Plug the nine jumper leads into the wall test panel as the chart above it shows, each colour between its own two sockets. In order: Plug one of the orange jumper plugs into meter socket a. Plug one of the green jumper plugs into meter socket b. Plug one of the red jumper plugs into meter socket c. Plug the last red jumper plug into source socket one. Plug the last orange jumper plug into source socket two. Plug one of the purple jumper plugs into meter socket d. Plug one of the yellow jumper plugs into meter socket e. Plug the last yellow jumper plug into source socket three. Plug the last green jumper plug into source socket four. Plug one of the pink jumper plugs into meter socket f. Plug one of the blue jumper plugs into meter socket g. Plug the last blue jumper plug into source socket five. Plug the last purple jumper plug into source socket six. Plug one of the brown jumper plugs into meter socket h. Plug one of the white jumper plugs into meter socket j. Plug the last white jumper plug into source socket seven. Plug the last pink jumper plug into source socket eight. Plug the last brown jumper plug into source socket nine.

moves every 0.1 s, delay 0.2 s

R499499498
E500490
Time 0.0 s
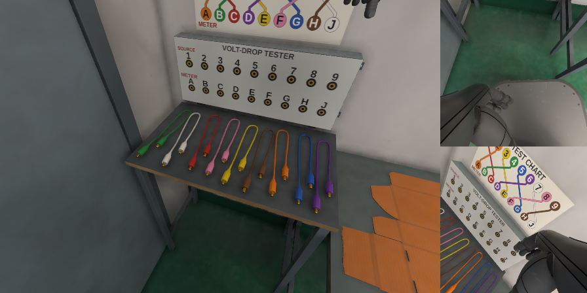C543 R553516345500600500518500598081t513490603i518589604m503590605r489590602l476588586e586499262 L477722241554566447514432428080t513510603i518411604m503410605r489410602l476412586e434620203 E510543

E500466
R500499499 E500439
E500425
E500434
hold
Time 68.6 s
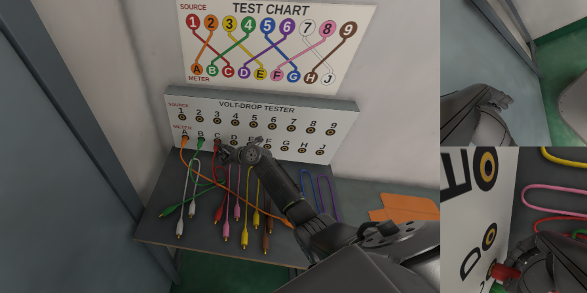C547 R496650390424493565492600501012t509527604i521550604m506553605r491536547l482535543e555621291 L441696221509594467537466414080t513510603i518411604m503410605r489410602l476412586e468606158 E474547

R501497513m499484493
R500497507
R499498502
R498498497
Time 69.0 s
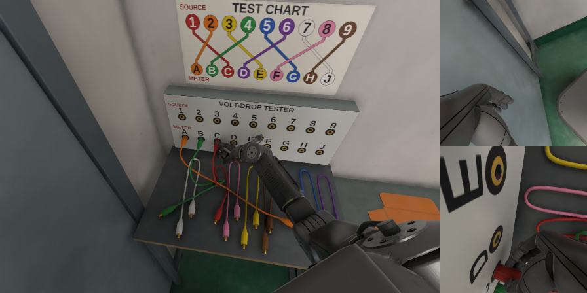C547 R497650391424493565492600501012t506527604i518551605m505553605r491536547l482535543e554621292 L440696221509594467537466414080t513510603i518411604m503410605r489410602l476412586e467606158 E474547

R497499494
hold
Rt507530486
hold
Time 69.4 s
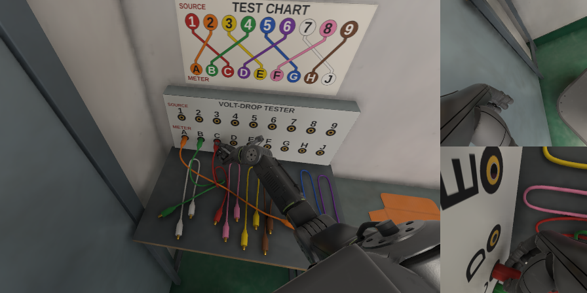C547 R496650388425493566492600502013t509527604i519551605m506553605r491536547l482535543e555622288 L440695220509594466537466414080t513510603i518411604m503410605r489410602l476412586e467606156 E474547

Rt506528487i499487495m499485493
R499498497t505527488m499486493
Ri498488495
Rt504526489i497489496m498486494
Rt503520493i498491497m499490496
Rt501507498i500497499m500496498
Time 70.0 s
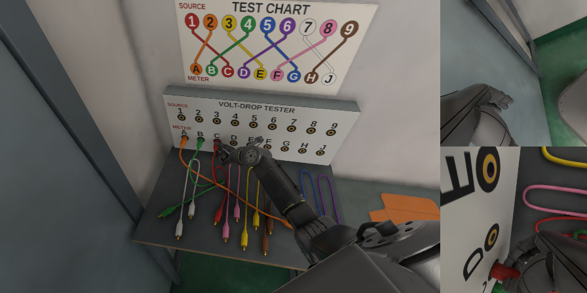C547 R496650387425493566492600502013t510527604i520551605m506553606r491536547l482535543e555622287 L440695220509594466537466414080t513510603i518411604m503410605r489410602l476412586e467606156 E474547

Rt500499500i501500500m501500500
Rt500499500i500501500m500501500
Rt500499500i500501500m500502500
Rt500498500i500502500
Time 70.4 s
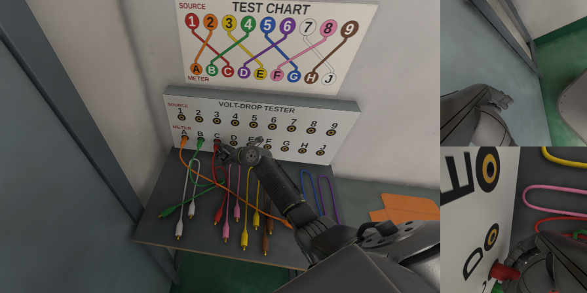C547 R496650387425493566492600502017t510525604i521553605m506555606r491536547l482535543e555622287 L440695220509594466537466414080t513510603i518411604m503410605r489410602l476412586e467606156 E474547

Rt500494500i500505500m500505499r500499501l500500501
Rt502493500i500508500m500506499l501498502
Rt502495500i499507500m499504499r500498505l500499504
Rt502498500i499503500m499501500r500499504l500499503
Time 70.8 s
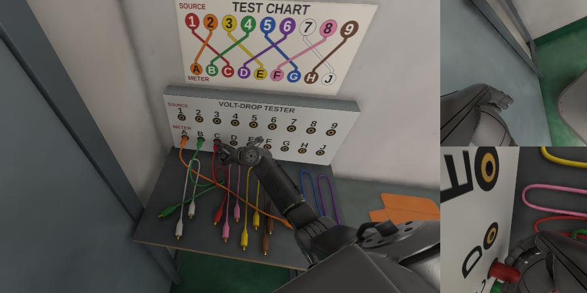C547 R496650387425492566492600502026t510520604i521558605m506559605r492535548l482534544e555622287 L440696220509594467537466414080t513510603i518411604m503410605r489410602l476412586e467606156 E474547

R501500499i499500500
R507500496i499499500r500500502l500500501
R516499492l501500501
R531497487r500500502l501500501e528500487
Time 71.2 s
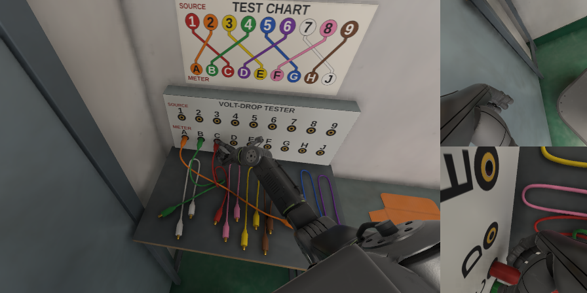C547 R496650387425492566492600502030t512518604i520561605m505561605r492534552l481533547e555622287 L440696220509594467537466414080t513510603i518411604m503410605r489410602l476412586e467606156 E474547

R545494484502498499500r500500502l500500501
R557489482509490495500l500500501
R564485482516482490500r500500502l500500501
R567481482523474485500l500500501
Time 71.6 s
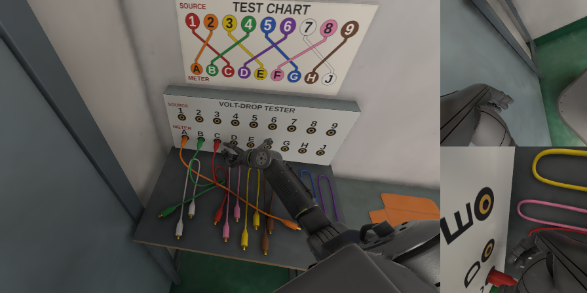C547 R508649383423492564493600504030t512518604i520560605m505560605r492534554l482533548e565621283 L440695220509594467537466414080t513510603i518411604m503410605r489410602l476412586e467606156 E474547

R566479483527470483500l500500501
R560480482530469483500
R552482480531468484500l501500501
R541486478532468485500
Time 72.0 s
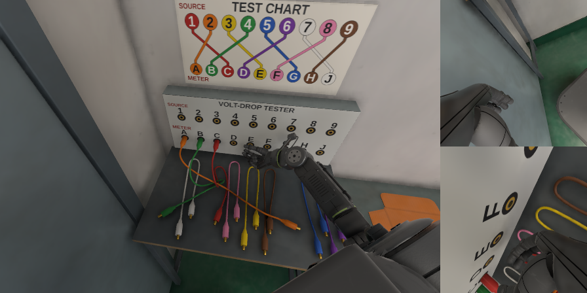C547 R527643377408494538505596528030t512518604i520560605m505560605r492534555l482533549e582615280 L440695220509594467537466414080t513510603i518411604m503410605r489410602l476412586e467606156 E474547

R531490476532468485500
R520494475532468485500
R512498474532468485500
R504500474531468486500
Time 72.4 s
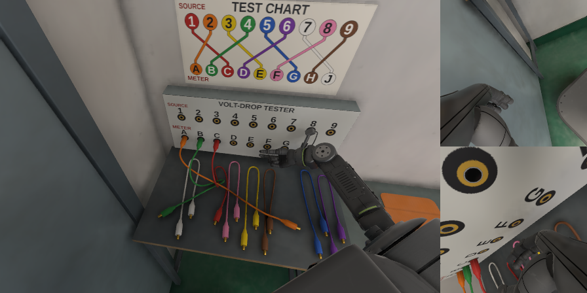C547 R538640369400503505505580560030t512518604i520560605m505560605r492534555l482533550e588611278 L440695220509594467537466414080t513510603i518411604m503410605r489410602l476412586e467606156 E474547

R498502474531467486500
R492504474531467486500
R487506475530466487500
R482508476530466487500
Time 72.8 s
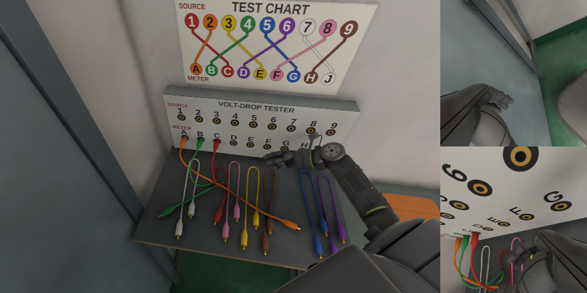C547 R539641360406521475491556582030t512518604i520560605m505560605r492534555l482533550e589611277 L440695220509594467537466414080t513510603i518411604m503410605r489410602l476412586e467606156 E474547

R478509477530466488500e500497508
R473510478529465488500e502494511
R470511478529465489500e500495512
R467512479528464489500
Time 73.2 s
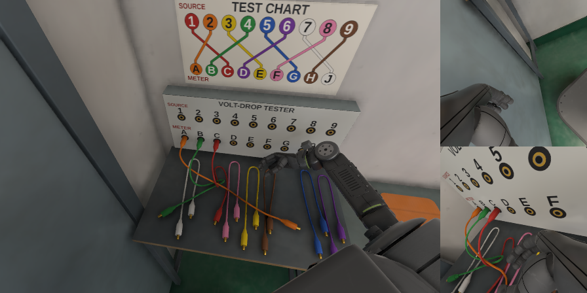C547 R534645353423545454465532588030t512518604i520560605m505560605r492534555l482533550e589610279 L440695220509594467537466414080t513510603i518411604m503410605r489410602l476412586e467606156 E474547

R464513480528464490500e493497516
R463514481527463491500e492496520
R462513482526463492500e489497521
R462513483525462493500e487496524
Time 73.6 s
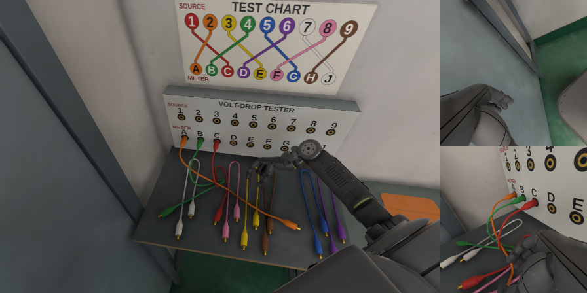C547 R524650346449567446436512576030t512518604i520560605m505560605r492534555l482533550e587609284 L440695220509594467537466414080t513510603i518411604m503410605r489410602l476412586e467606156 E474547

R461513484524462493500e485496525
R459514485521467495500e480500523
R458515486517473496500
R458515488511482498500
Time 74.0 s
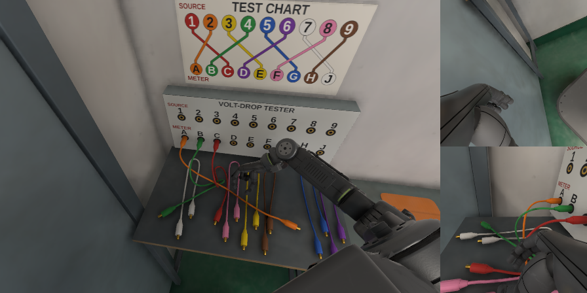C547 R513655341476584451411502546030t512518604i520560605m505560605r492534555l482533550e583608291 L440695220509594467537466414080t513510603i518411604m503410605r489410602l476412586e467606156 E474547

R461513490
R472509493
R484505496
hold
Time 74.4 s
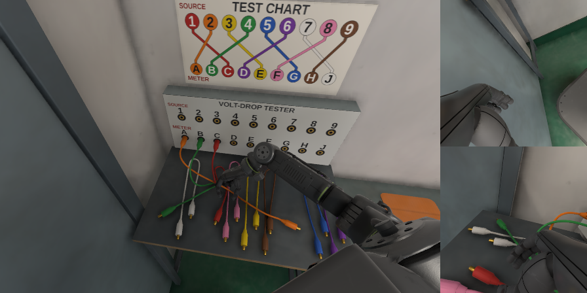C547 R502659338485588455405500532030t512518604i520560605m505560605r492534555l482533550e575611294 L440695220509594467537466414080t513510603i518411604m503410605r489410602l476412586e467606156 E474547

hold
hold
R498507495500502500500
R496516490500503500500
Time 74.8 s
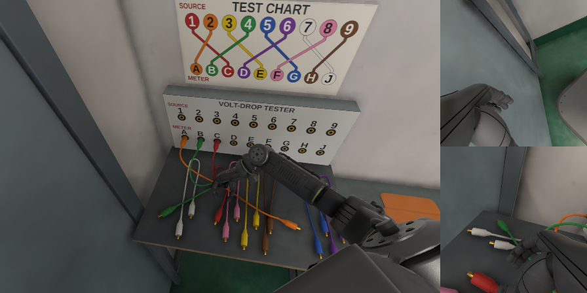C547 R500660338485588456405500532030t512518604i520560605m505560605r492534555l482533550e574611295 L440695220509594467537466414080t513510603i518411604m503410605r489410602l476412586e467606156 E474547

R494525485501503500500
R494529483501503500500
R495529484
R495526486
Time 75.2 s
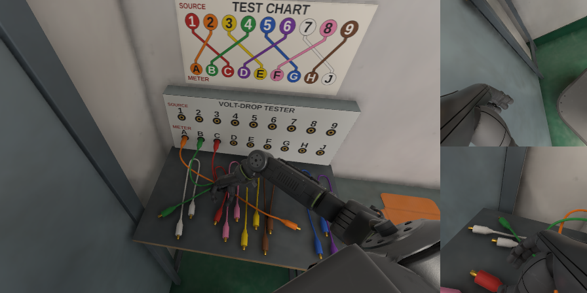C547 R499666335484589456406500535030t512518604i520560605m505560605r492534555l482533550e574614292 L440695220509594467537466414080t513510603i518411604m503410605r489410602l476412586e467606156 E474547

R496521488
R497516491
R498510494
hold
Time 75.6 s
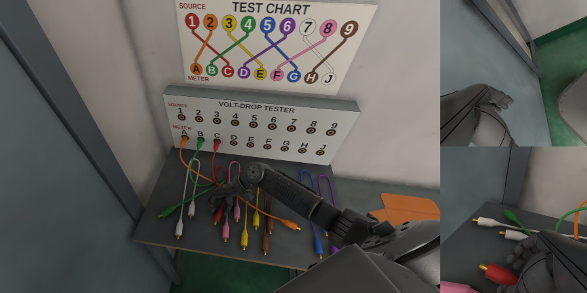C547 R497673331483589457407500536030t512518604i520560605m505560605r492534555l482533550e572616289 L440695220509594467537466414080t513510603i518411604m503410605r489410602l476412586e467606156 E474547

R499502498t501501500
hold
hold
hold
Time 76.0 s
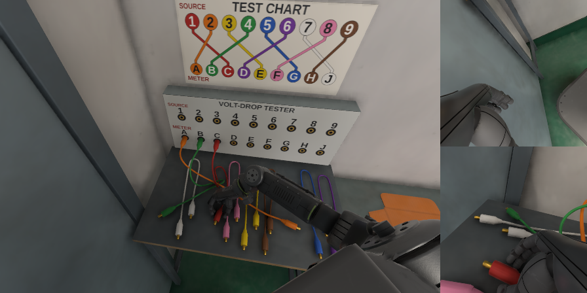C547 R497675330483589457407500536029t513518604i520560605m505560605r492534555l482533550e572616288 L440695220509594467537466414080t513510603i518411604m503410605r489410602l476412586e467606156 E474547

hold
hold
Rt500504500i500497500m500497500
R500499499t500509500i500491500m500491500
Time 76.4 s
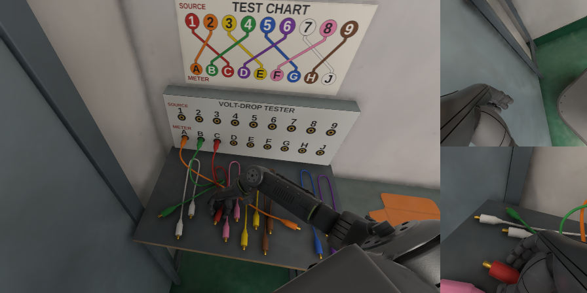C547 R497675330483589457407499536029t513519604i520560605m505560605r492534555l482533550e572616288 L440695220509594467537466414080t513510603i518411604m503410605r489410602l476412586e467606156 E474547

Rt500503500i500497500m500498500
Rt500506498i500498499m500497499r500500499l500500499
Rt501511497i499496499m500496498r500500497l500500498
R500499500500501500500t500508498i500496499m500496499
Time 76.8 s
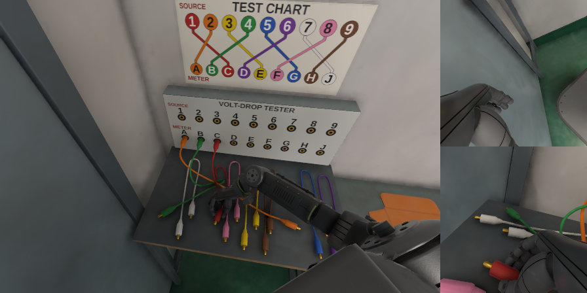C547 R497675330483589457407500536019t513524604i520556605m505556605r492534555l482533550e572616288 L440695220509594467537466414080t513510603i518411604m503410605r489410602l476412586e467606156 E474547

R500498500m500495499l501500498
R500496500t500508498i500496499r500500498l501500498
R500491499i499496499r500500498
R500486499m499495498r500500498l500500498
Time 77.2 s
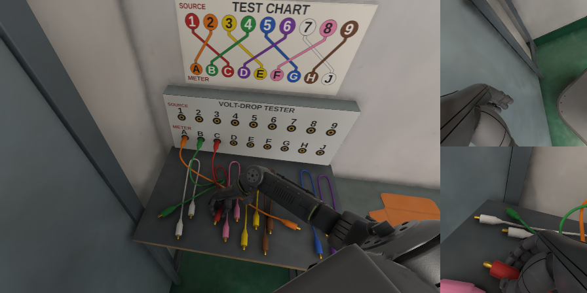C547 R497674330483589457407500536016t513526604i520554605m506555605r492534552l483533547e572616288 L440695220509594467537466414080t513510603i518411604m503410605r489410602l476412586e467606156 E474547

R499479499t501509497i499495499r500500498l500500498
R499476499t501510497m500494498r500500498
R500480500m500494498r500500498l500501498
Rr500501498
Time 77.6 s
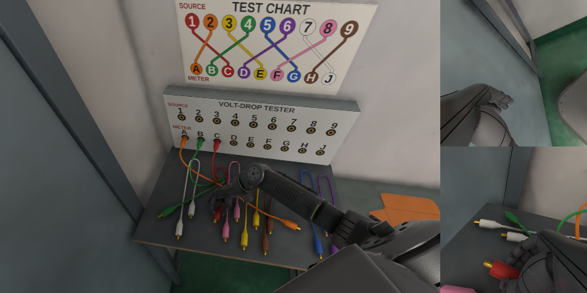C547 R497669330483589457407500536015t513527604i520554605m505555605r492534550l482533545e574615288 L440695220509594467537466414080t513510603i518411604m503410605r489410602l476412586e467606156 E474547

hold
Rt501511497l500501499
Rt501512497i499495499m500493498r499501499
R499499499t501513496i499494498m500493497
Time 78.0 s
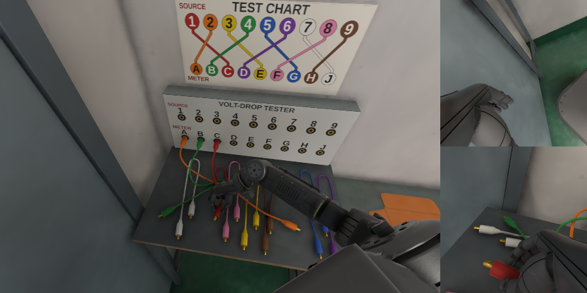C547 R497666330483589457407500536015t513527604i520554605m505554605r492535548l482534543e575614289 L440695220509594467537466414080t513510603i518411604m503410605r489410602l476412586e467606156 E474547

Ri499493498m500492497
R500498500499501500500t502517494i499491497m499490496r500501500
R501494503495504500500t503523490i499489496m499487494
R502488506491509501500t503524490i499488496
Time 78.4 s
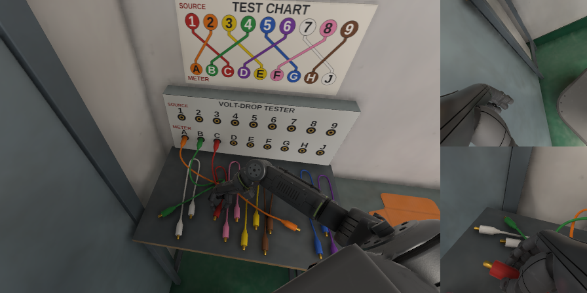C547 R497666330483589457407500536014t513527604i519554605m505554605r491535547l482535543e575614289 L440695220509594467537466414080t513510603i518411604m503410605r489410602l476412586e467606156 E474547

R502481510484514502500t503524490
R502475513479519502500m499487494r500500499
R501471515474522502500
R500469516472524502500
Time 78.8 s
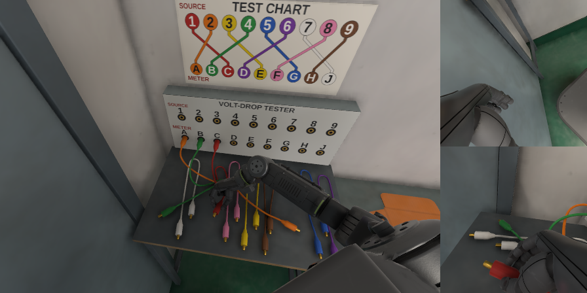C547 R497661333476582448412504547013t513527604i520553605m505554605r491536547l482535543e576614290 L440695220509594467537466414080t513510603i518411604m503410605r489410602l476412586e467606156 E474547

R499469516471525502500
R497469515470526502500
R496470515470526502500
R494470514470526502500
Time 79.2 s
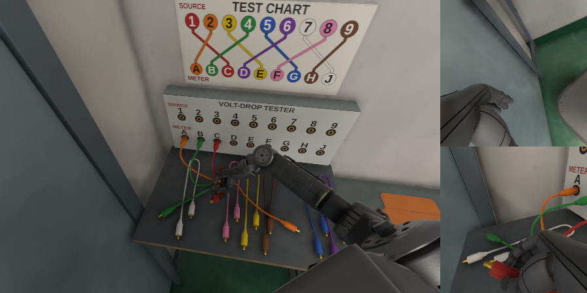C547 R497651337459563434427520565013t513527604i520553605m504554605r492536547l482535543e576613292 L440695220509594466537466414080t513510603i518411604m503410605r489410602l476412586e467606156 E474547

R492470513470526502500
R491471511470526501500
R489472510470526501500
R488473509470526500500
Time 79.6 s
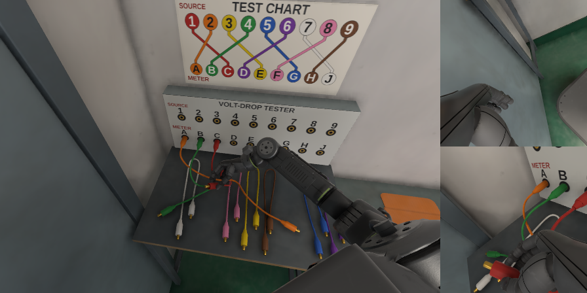C547 R494642341439540432445541573013t512527604i520553605m504554605r492536547l482535543e576612292 L440695220509594466537466414080t513510603i518411604m503410605r489410602l476412586e467606156 E474547

R486474507471527500500
R485475506471528500500
R484476505472528501500
R483477505472529501500
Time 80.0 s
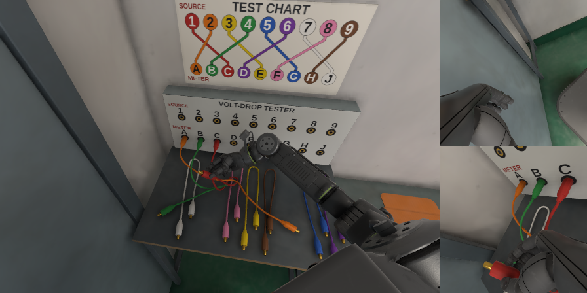C547 R490633345421520442466564569013t512527604i520553605m504554605r492536547l482535543e577612292 L440695220509594466537466414080t513510603i518411604m503410605r489410602l476412586e467606156 E474547

R482478506473529501500
R480479509474530501500
R479482511475531502500
R477484514475532502500
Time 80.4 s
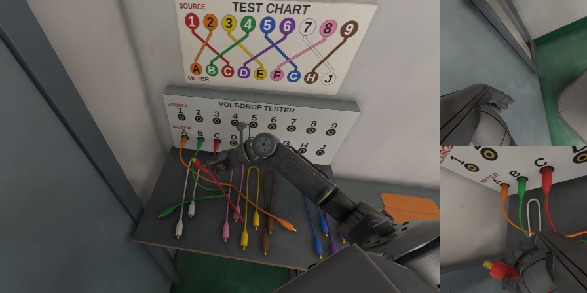C547 R484626348406506465485582555013t513527604i520553605m504554605r492536547l482535543e576613291 L440695220509594467537466414080t513510603i518411604m503410605r489410602l476412586e467606156 E474547

R477487517476532503500
R475489519477533504500
R474491522478533505500
R473493525479534505500
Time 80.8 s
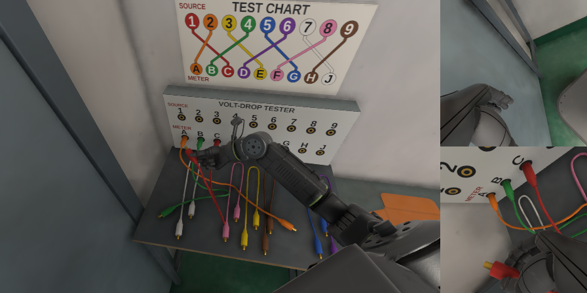C547 R477622354400499497498594535013t513527604i520553605m504554605r492536547l482535543e570615291 L440695220509594467537466414080t513510603i518411604m503410605r489410602l476412586e467606156 E474547

R474495527480534506500
R475497529481535507500e440516492
R477499529482535508500e434515487
R479501529483535509500
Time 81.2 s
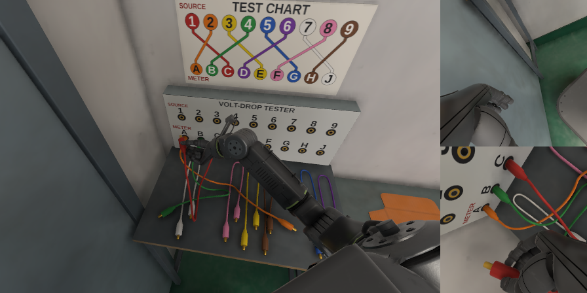C547 R469620363406496533501599514013t513527604i520553605m504554605r492536547l482535543e556620291 L440695220509594467537466414080t513510603i518411604m503410605r489410602l476412586e467606156 E474547

R482504530485532509500
R485506531488527508500
R490509533492518506500
R494510532
